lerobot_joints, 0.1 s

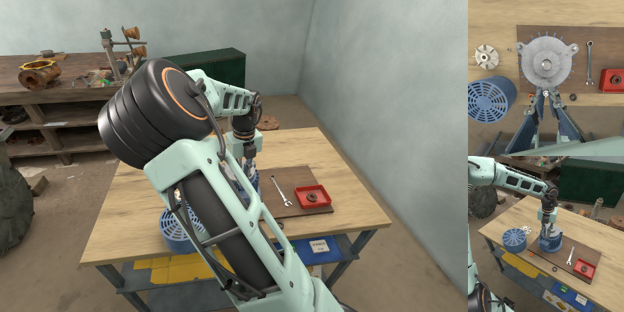R joints -51 44 -65 103 44 64 133, 507 38 176, -1 -1 -100, 30 -95 0, 12. Torso joints 384. Base. Head -7 40. Camera 4 126 710, 76 -9 -65, -11 -99 0
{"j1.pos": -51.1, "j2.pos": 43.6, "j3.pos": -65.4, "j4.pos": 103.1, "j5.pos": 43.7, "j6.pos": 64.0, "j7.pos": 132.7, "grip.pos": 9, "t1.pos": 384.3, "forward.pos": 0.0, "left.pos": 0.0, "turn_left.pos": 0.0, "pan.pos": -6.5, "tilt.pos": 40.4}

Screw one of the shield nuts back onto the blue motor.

{"j1.pos": -51.1, "j2.pos": 43.4, "j3.pos": -65.5, "j4.pos": 103.1, "j5.pos": 43.5, "j6.pos": 64.1, "j7.pos": 132.7, "grip.pos": 19, "t1.pos": 384.5, "forward.pos": 0.0, "left.pos": 0.0, "turn_left.pos": 0.0, "pan.pos": -6.5, "tilt.pos": 40.3}
